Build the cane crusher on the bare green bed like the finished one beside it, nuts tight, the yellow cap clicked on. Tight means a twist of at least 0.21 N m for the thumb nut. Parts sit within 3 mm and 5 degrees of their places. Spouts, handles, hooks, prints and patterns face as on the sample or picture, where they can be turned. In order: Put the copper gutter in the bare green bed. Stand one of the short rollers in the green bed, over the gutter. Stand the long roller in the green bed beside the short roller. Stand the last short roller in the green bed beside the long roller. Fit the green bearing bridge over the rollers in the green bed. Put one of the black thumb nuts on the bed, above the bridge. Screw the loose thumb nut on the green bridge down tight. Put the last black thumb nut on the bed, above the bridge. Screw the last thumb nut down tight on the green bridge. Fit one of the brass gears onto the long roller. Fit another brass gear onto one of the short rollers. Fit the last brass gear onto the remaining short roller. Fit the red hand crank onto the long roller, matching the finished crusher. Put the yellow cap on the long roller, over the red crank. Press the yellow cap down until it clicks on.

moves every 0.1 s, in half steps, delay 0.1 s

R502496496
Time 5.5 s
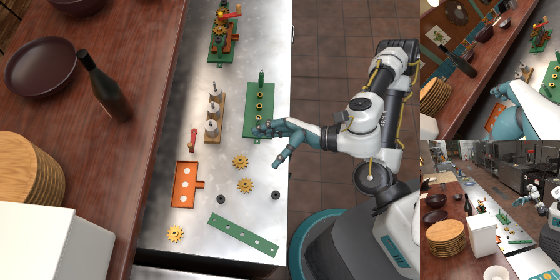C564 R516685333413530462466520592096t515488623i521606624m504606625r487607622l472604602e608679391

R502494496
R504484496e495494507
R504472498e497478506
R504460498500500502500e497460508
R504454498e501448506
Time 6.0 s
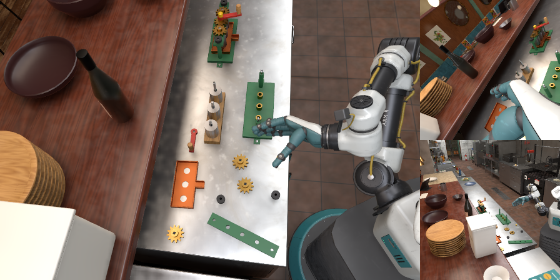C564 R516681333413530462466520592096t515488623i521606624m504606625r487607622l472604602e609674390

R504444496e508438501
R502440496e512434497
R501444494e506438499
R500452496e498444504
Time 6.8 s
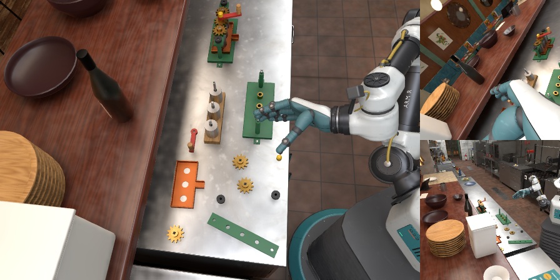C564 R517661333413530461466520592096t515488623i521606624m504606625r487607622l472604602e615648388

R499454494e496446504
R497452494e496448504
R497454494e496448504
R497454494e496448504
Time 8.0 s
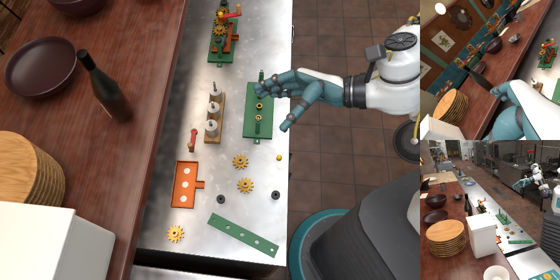C564 R516635333413530461466519592096t515488623i521606624m504606625r487607622l472604602e617613385

R497466494500500498500e485460512
R497480494e485476512
R497492494
hold
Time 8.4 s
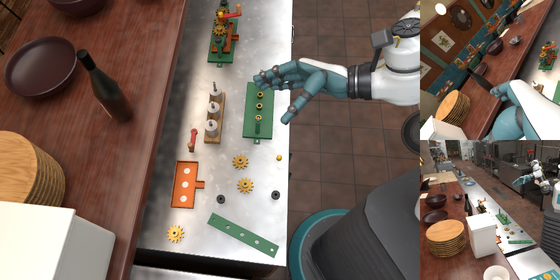C564 R516630333413530462466520592096t515488623i521606624m504606625r487607622l472604602e615606386

hold
hold
hold
hold
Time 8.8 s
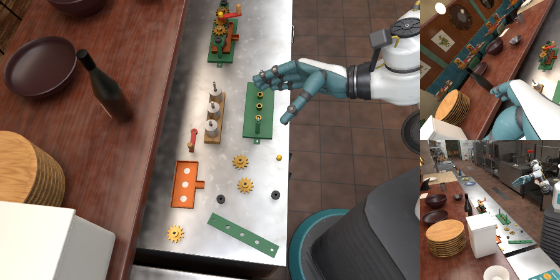C564 R516630333413530461466520592096t515488623i521606624m504606625r487607622l472604602e616607386

R497496492
R497500488498498498500
R496504478492494497500
R493508469483490496500
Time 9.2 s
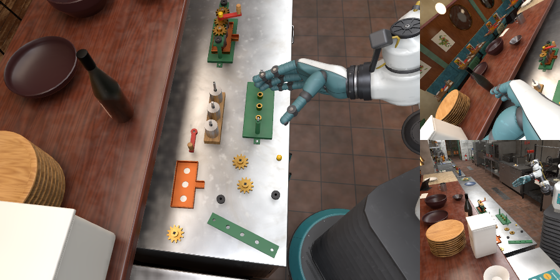C564 R516630332413530460465521591096t515488623i521606624m504606625r487607622l472604602e615607386

R489514457477486492500
R488516447471482489500
R491518435464478486500
R492516424456476485500
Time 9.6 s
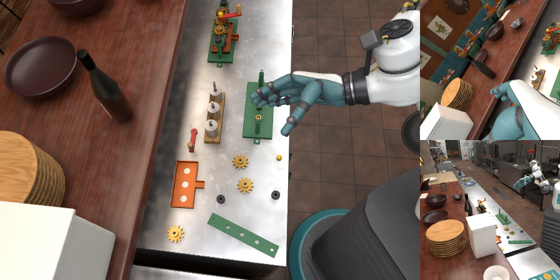C564 R514633323420527447458538582096t515488623i521606624m504606625r487607622l472604602e609609388

R495514418448474481500
R497508412441472478500
R500500407433470475500
R500488409427472472500
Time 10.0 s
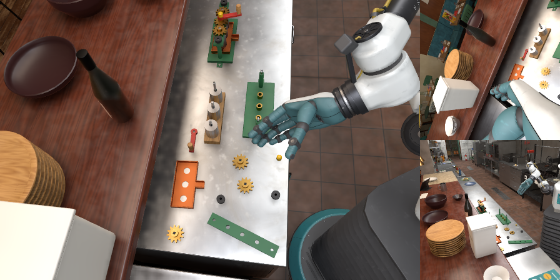C564 R514636307434513426453570554096t515488623i521606624m504606625r487607622l472604602e597615393

R503476413420474468500
R499464420416476465500
R495452432409478461500
R487442449405482456500
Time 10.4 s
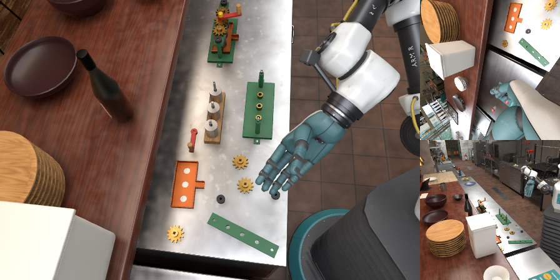C564 R515630291447481417468595499096t515488623i521606624m504606625r487607622l472604602e583626397

R475436469400484452500
R459434490398488449500
R439438513398494445500
R421450535395498441500
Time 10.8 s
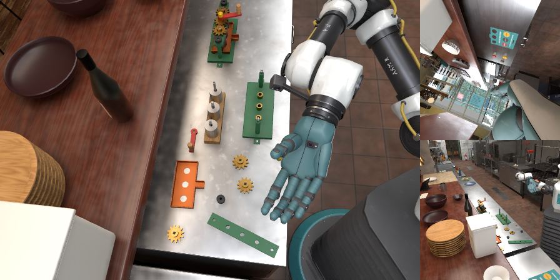C564 R509617288441448438501577436096t515488623i521606624m504606625r487607622l472604602e569644399

R403468555395504439500
R391494572395508437500
R379522587398512434500
R373556596400514430500
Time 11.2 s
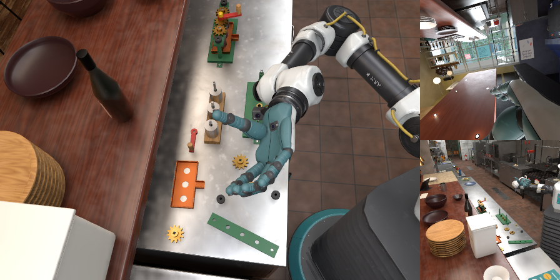C564 R489613302417449479518511402096t515488623i521606624m504606625r487607622l472604602e561666396

R376590600406518430500e487622469
R384622599410522429500
R399650593416526430500
R415672586422528430500
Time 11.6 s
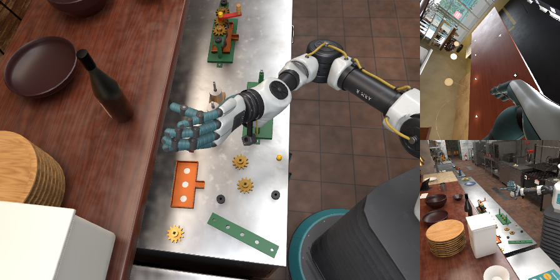C564 R464634324401492512494445416096t515488623i521606624m504606625r487607622l472604602e560688390

R435688573428528431500
R454698561433530435500
R477698547441530438500
R494694535447528439500
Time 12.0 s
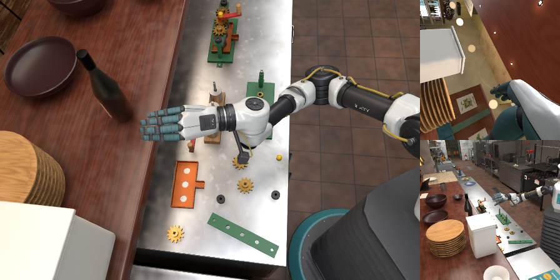C564 R452675339413545521450425456096t515488623i521606624m504606625r487607622l472604602e564707382

R510680523454526443500
R524668514458524448500
R531648505465522453500
R534630500471520459500
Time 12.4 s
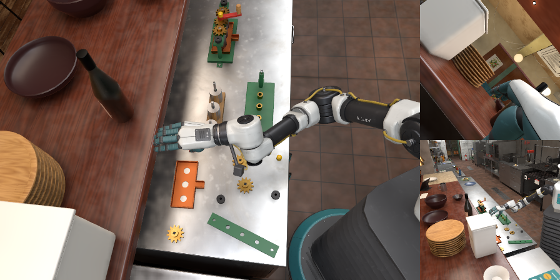C564 R456716344444582512417444492096t515488623i521606624m504606625r487607622l472604602e570718376

R534606496478516464500
R532584495483512472500
R528562495486508477500
R520538496490506485500
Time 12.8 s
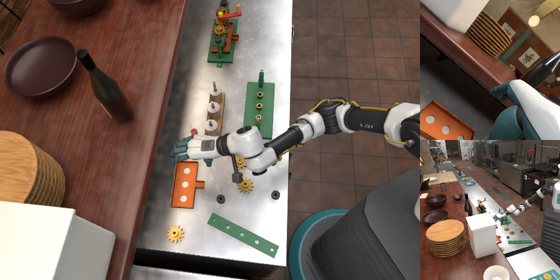C564 R462734343461592505408461505096t515488623i521606624m504606625r487607622l472604602e574723372

R512518497
hold
hold
hold
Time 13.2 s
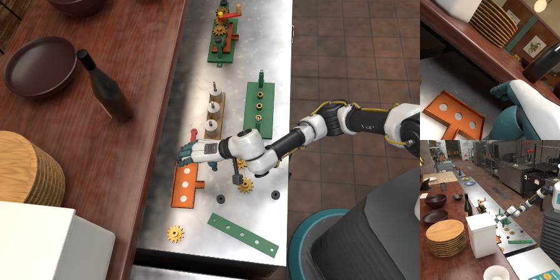C564 R464738343466594503406466508096t515488623i521606624m504606625r487607622l472604602e574724372

hold
hold
R502494496
R502492496
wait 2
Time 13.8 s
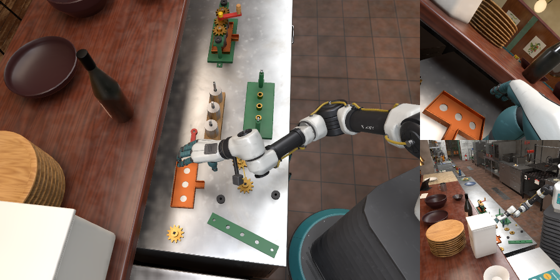C564 R464737342466594503406466508096t515488623i521606624m504606625r487607622l472604602e574724372

hold
R494504499500500496500t500501500r500496500l500497501
R486512499499500492500t500510503i500495502m500497501
R474524501498502484500t500503501i500497501m500496500
R462536504499502476500t500512502i500495501m500497500
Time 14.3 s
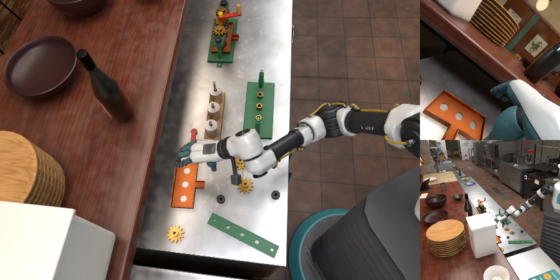C564 R462740343471596503405471509095t515494625i521602625m504604626r488603622l472601603e571725368

R448550506499500468500t500498499i500499500l501499501
R440560506496500464500i500501500
R446562504497500468500
R460558502497500476500l499500500
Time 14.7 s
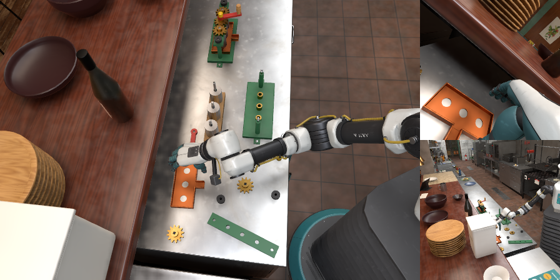C564 R452752344494600500401494509095t515492624i521603625m504603626r488603622l473601604e557724354

R480546500501500486500t500499500l499501500
R496530500
R504514500500500500500
hold
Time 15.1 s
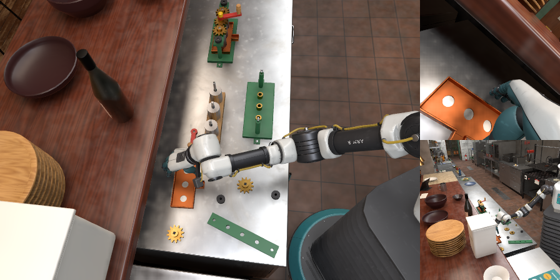C564 R449759344500600500400500509096t515491624i521602625m504603626r488603622l472602604e553724349

hold
hold
R502500498
R502506500
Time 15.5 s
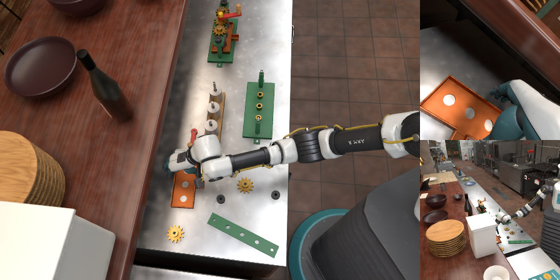C564 R449760344500600500400500509096t515491624i521602625m504603626r488603622l472601604e553724349

R502516500502500500500
R502522500
R502520498
R502512500
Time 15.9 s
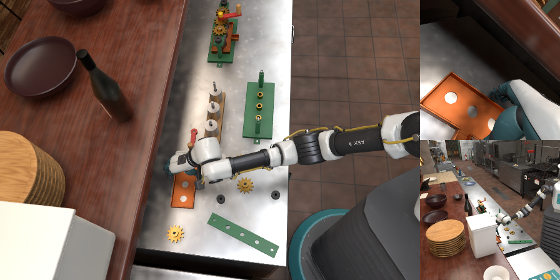C564 R449764344500600500400500509096t515491624i521602625m504603626r488603622l472601604e553724347

R502504500
hold
hold
R504496498t500506500i500497500m500496500r500495500l500497502
hold
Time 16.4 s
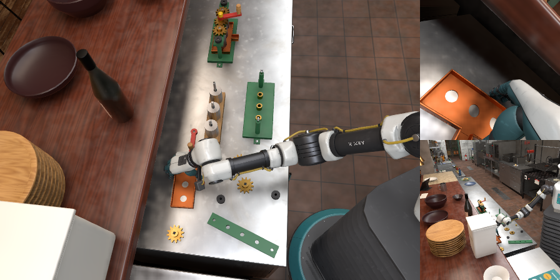C564 R449765344500600500400500509096t515492624i521602625m504603626r488602622l472601604e553725347

Rt500506500i500496500m500496500r500495500l501496502
Rt500505500i500496500m500495500r500495500l500495502
Rt500506500i500496500r500495500l500495502
Rt500506500i500496500m500495500r500495500l500497501
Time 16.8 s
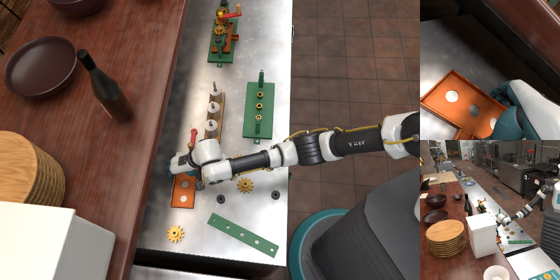C564 R449765344500600500400500509080t515500624i521595626m504596625r488594622l472594608e554725347

Rt500501500i500496500m500495500r500495500l500492502
Rt500499500i500496500m500495500r499500500l500491501
Rt500512501m500499500r500499500l500501500
Rt501531499i500490501m500496500r500497500
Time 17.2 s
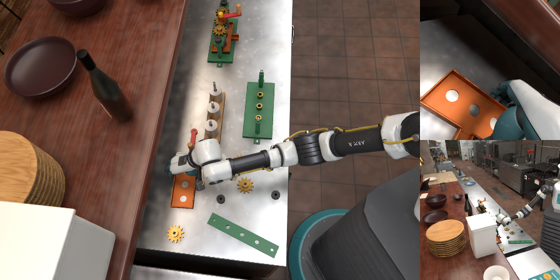C564 R449766344500600500400500509078t516499624i521592626m504592626r487593622l472585609e554725347

Rt502547492i500481500m500491499r501494500
Rt502548490i499477500m500487499r501493500
Rt502546490i499475500m500486499r501492501l500499500
Ri500474499
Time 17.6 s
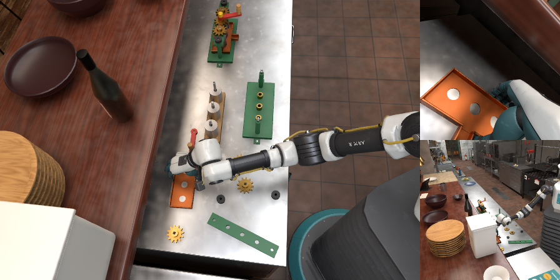C564 R449766344500600500400500509074t516505625i521594625m504594625r487594621l472592608e554725347

Rm501485499
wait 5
R504496500
hold
hold
